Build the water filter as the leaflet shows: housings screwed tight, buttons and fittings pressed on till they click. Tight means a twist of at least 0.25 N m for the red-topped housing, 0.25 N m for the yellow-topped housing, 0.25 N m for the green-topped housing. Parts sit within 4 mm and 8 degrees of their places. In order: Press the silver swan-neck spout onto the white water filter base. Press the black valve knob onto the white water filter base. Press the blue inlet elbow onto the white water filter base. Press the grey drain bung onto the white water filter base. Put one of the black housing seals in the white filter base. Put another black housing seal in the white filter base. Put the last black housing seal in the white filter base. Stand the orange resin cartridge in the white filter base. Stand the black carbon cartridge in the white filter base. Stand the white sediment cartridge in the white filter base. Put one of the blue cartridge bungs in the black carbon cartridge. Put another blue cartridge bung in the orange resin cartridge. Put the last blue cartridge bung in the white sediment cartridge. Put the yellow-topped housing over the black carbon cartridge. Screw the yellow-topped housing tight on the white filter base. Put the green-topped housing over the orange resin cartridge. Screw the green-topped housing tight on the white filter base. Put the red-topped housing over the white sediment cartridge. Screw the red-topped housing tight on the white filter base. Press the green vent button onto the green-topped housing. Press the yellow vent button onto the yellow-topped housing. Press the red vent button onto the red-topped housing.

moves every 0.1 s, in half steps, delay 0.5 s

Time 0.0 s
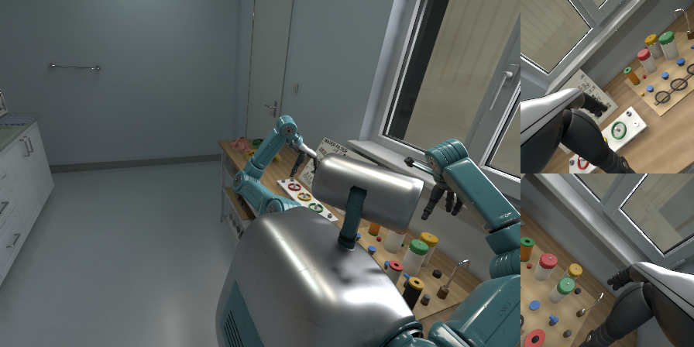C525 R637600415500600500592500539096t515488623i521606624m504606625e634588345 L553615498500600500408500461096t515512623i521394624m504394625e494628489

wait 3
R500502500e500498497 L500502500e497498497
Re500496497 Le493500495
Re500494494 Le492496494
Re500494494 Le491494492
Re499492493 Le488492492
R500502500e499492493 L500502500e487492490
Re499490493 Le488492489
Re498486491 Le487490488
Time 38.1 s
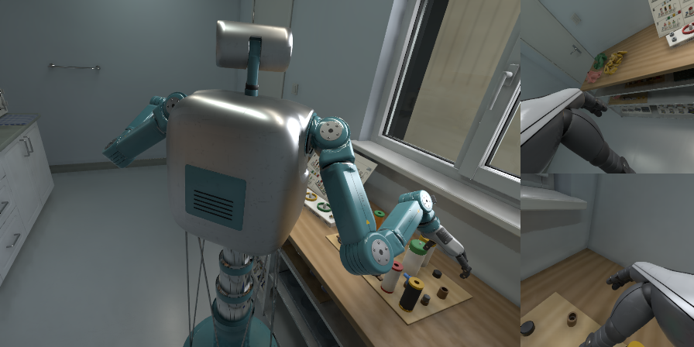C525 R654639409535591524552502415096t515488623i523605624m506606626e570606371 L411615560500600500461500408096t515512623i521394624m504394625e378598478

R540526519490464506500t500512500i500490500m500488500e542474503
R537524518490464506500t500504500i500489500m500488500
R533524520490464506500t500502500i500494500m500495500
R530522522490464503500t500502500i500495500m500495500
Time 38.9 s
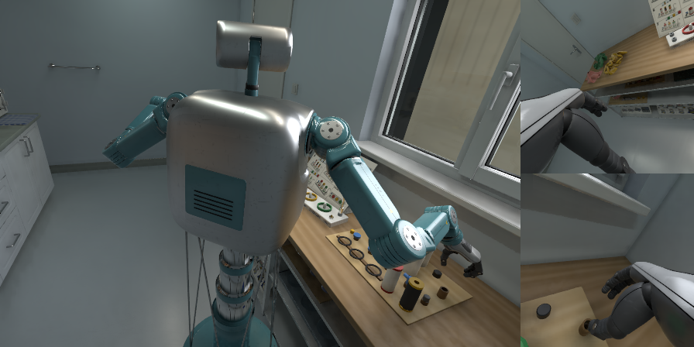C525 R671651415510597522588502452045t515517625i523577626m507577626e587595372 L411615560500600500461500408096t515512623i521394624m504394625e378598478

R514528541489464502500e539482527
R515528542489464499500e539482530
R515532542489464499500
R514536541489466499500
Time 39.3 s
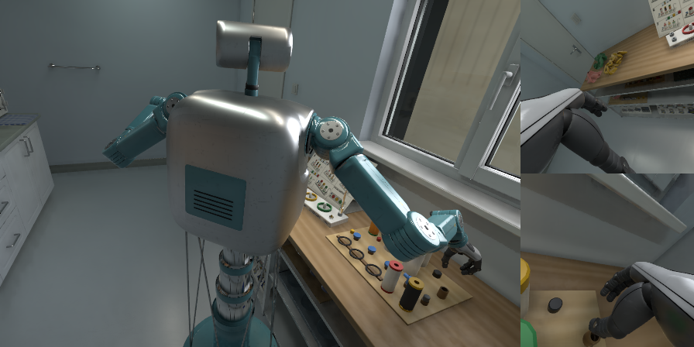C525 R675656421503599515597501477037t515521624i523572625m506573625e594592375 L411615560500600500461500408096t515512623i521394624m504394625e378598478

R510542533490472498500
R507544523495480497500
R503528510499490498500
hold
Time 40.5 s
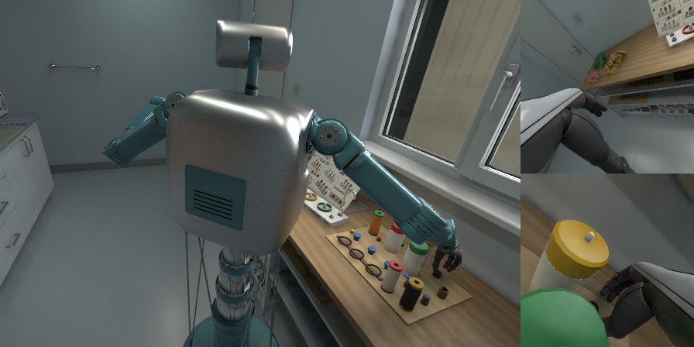C525 R681671436500600500597500523039t515520625i523574626m507573626e605592389 L411615560500600500461500408096t515512623i521394624m504394625e378598478

hold
R500500500
hold
hold
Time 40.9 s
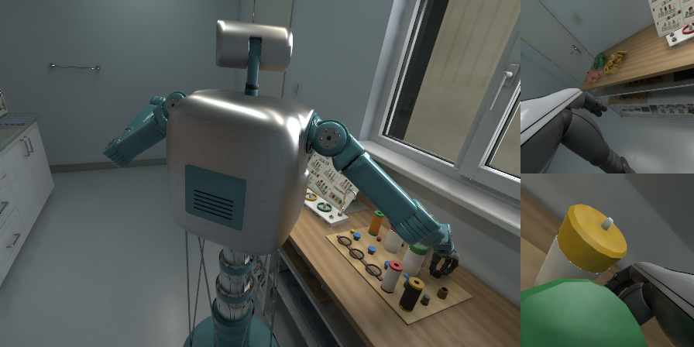C525 R680678437500600500597500523039t515520625i523574626m507573626e604596393 L411615560500600500461500408096t515512623i521394624m504394625e378598478

hold
hold
R498500501
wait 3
Rt500505500i500494500m500494500
hold
Rt500505500i500494500m500494500
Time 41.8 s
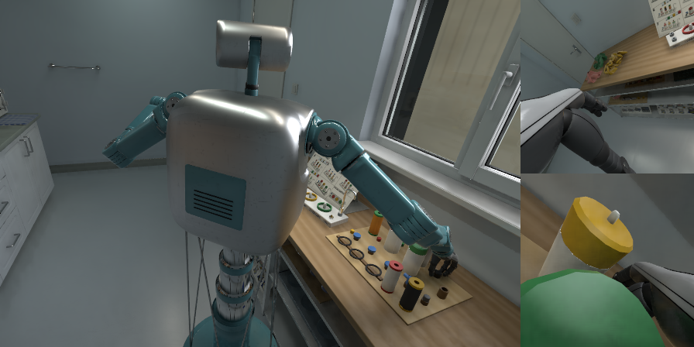C525 R680678437500600500597500523039t515520625i523574626m507573626e604596394 L411615560500600500461500408096t515512623i521394624m504394625e378598478

Rt500505500i500493500m500494500
Rt500505500i500494500m500494500
Rt500505500i500493500m500494500
Rt500504499i500497499m500498499
Rt501512497i499495498m500495498
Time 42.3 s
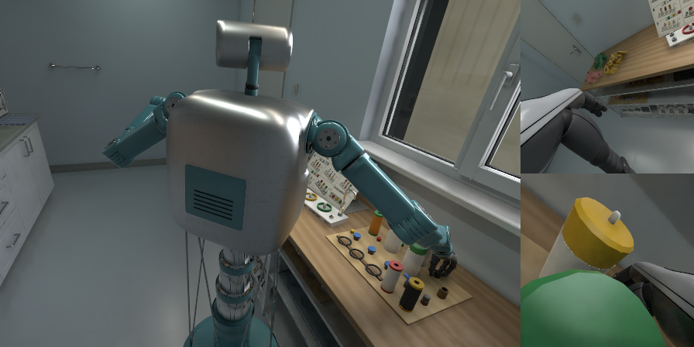C525 R680678437500600500597500523029t515524625i523568626m506568626e604596394 L411615560500600500461500408096t515512623i521394624m504394625e378598478

Rt502519494i499492497m499492496
Rt502521494i499490497m499491496
Rt502521494i499489497m499489496
Rt501520494
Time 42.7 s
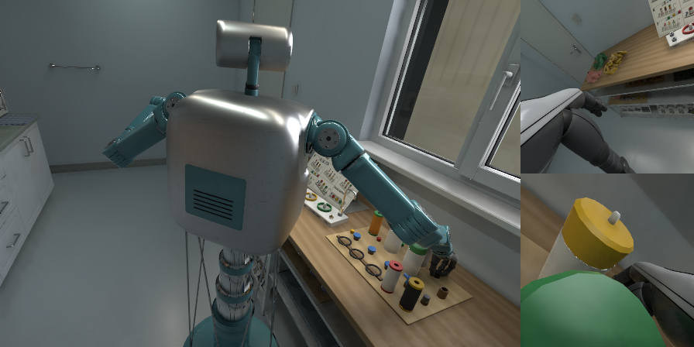C525 R680678437500600500597500523022t515526625i524563626m507564626e604596394 L411615560500600500461500408096t515512623i521394624m504394625e378598478

R500484500
R498456501
R498430501500498500500
R494414502
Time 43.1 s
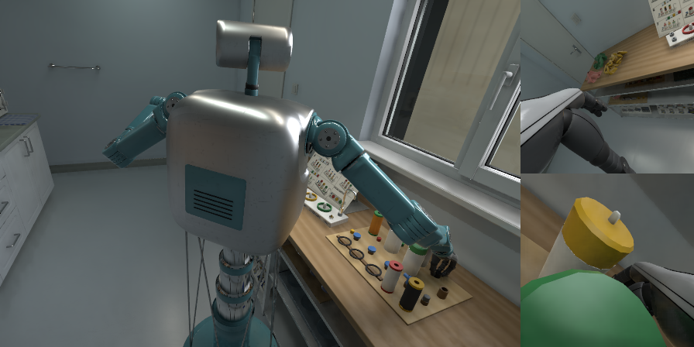C525 R680678437500600500597500523020t516528624i524562626m506563626e604596394 L411615560500600500461500408096t515512623i521394624m504394625e378598478

R488402508498494501500
R480396514498490501500
R469398522500486500500
R455406528500480500500
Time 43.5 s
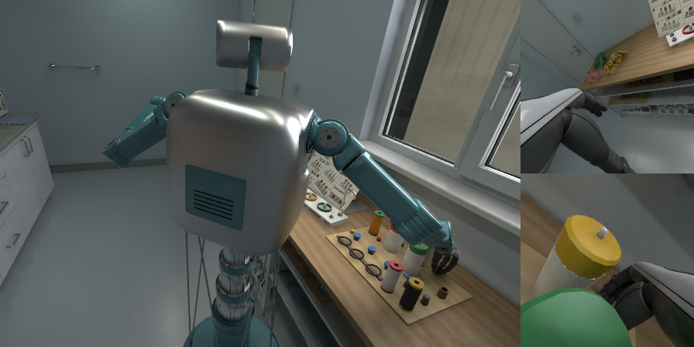C525 R680670437500600500597500523019t515528624i525562626m506563626e605591389 L411615560500600500461500408096t515512623i521394624m504394625e378598478

R442426534500474503500
R430450541500468503500e479508479
R420476548501464502500
R415496549500462500500
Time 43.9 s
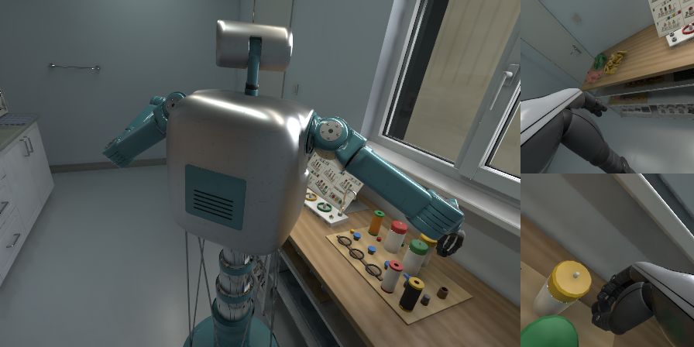C525 R676649440501600500596499529019t515528624i525562626m506563626e606580380 L411615560500600500461500408096t515512623i521394624m504394625e378598478

R414510550498462501500
R414516550500460503500
R415518552501460502500
R415518549501462502500e512490508
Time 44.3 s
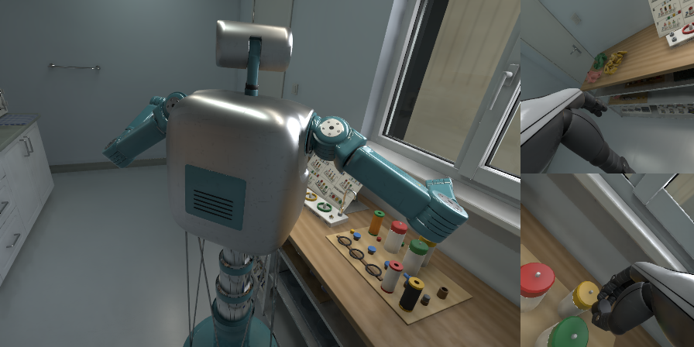C525 R661637449500600500587500550019t515528624i525562626m506563626e602580375 L411615560500600500461500408096t515512623i521394624m504394625e378598478

R421512552501462502500
R429506556501460502500
R436498563501460502500
R439492573501462502500t502520493i497489496
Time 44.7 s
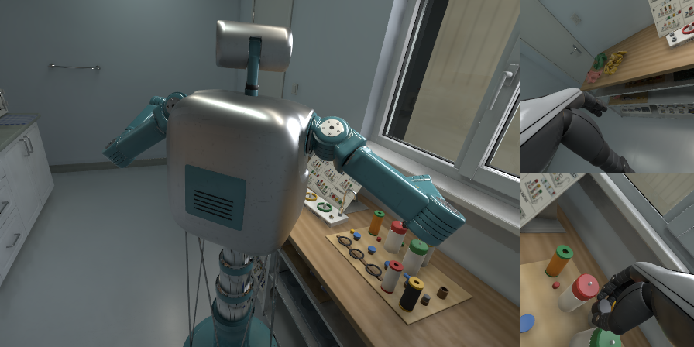C525 R643640459500600499569500573019t515528624i525562626m506563626e601580374 L411615560500600500461500408096t515512623i521394624m504394625e378598478

R451492566498468501500
R468492546500478500500e540458550
R476494531501484502500
R478496527501486502500
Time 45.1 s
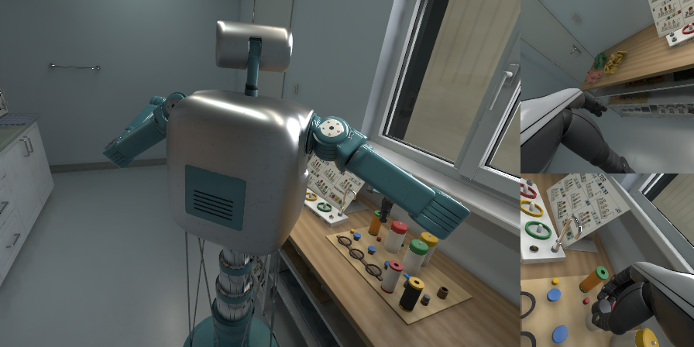C525 R627641472500600500545500589019t515528624i525562626m506563626e607577379 L411615560500600500461500408096t515512623i521394624m504394625e378598478

R482496526500488500500
R482496526500488500500e513486528
R474494538501482502500
R456494559501472502500
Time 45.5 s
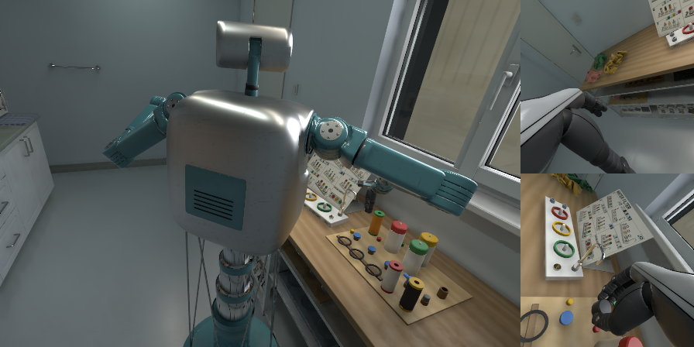C525 R619640482500600500527500596020t515528624i523562626m506563626e616568390 L411615560500600500461500408096t515512623i521394624m504394625e378598478

R442500576501464502500
R440512583500460500500
R444532577500464500500
R451556563500470500500
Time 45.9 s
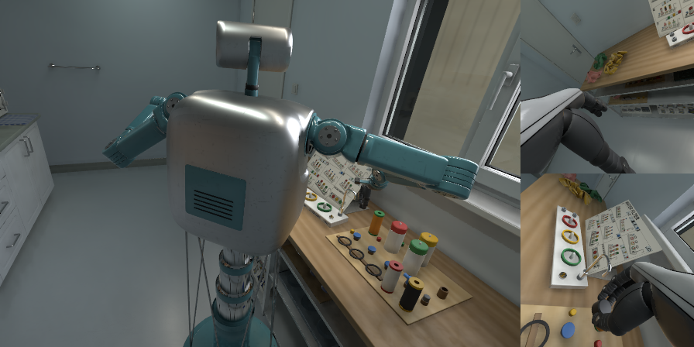C525 R614639489500600500517500599020t515528624i523562626m506563626e619568396 L411615560500600500461500408096t515512623i521394624m504394625e378598478

R464576547501476502500
R476590531503484500500
R486590517502492499500
R495576507
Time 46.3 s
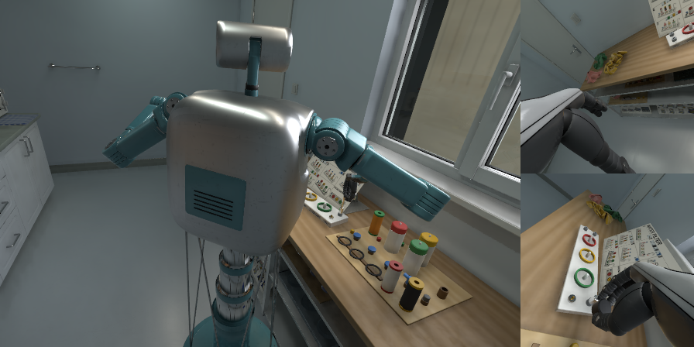C525 R602642505500600499490501600019t515528624i523562626m506563626e615590410 L411615560500600500461500408096t515512623i521394624m504394625e378598478

R498550501
R500524500
R500506500
hold
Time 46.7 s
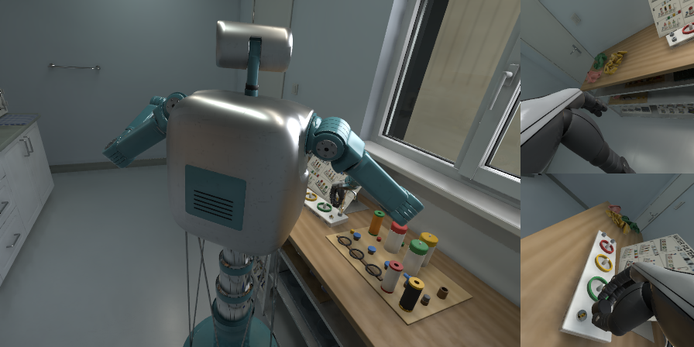C525 R596660512499600499477501597019t515528624i523562626m506563626e608601419 L411615560500600500461500408096t515512623i521394624m504394625e378598478

hold
R501500502501500502500
R503502503503500503500
R503504503503500503500
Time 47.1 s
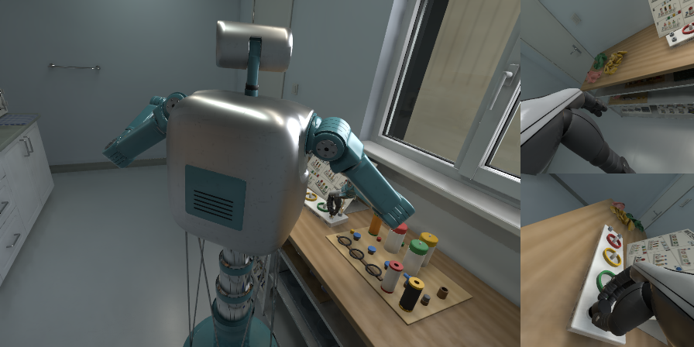C525 R596667513500600500477500597020t515528624i523562626m506563626e606604420 L411615560500600500461500408096t515512623i521394624m504394625e378598478

R501508502
R500512500
R499512498
R499512498
R498512501
